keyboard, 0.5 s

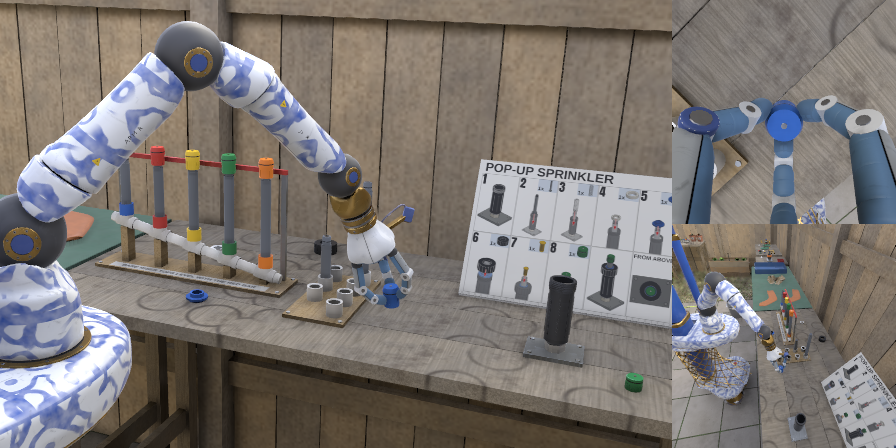R 118 499 1263, 40 89 20, 0 22 -98, 24, tips 0 -19 145, 16 11 145, -19 10 146. Base. Camera 581, 1 28 96, 100 -3 0

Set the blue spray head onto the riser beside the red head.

> a100 r46 w43 q7 x15 index 2 -1 1 middle 1 1 0
